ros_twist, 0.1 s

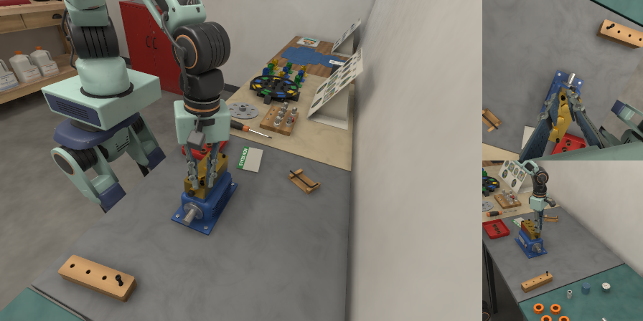R 462 -179 155, -1 1 -100, -79 -62 0, 20. Base. Camera 651 -516 541, -22 73 -64, 92 37 10

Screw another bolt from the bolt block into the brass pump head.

twist: {linear: {x: -0.013, y: -0.044, z: -0.002}, angular: {x: 0.00, y: 0.01, z: -0.31}}
gripper: {position: 0.013}
cmd_vel: {linear: {x: 0.000, y: 0.000}, angular: {z: 0.00}}
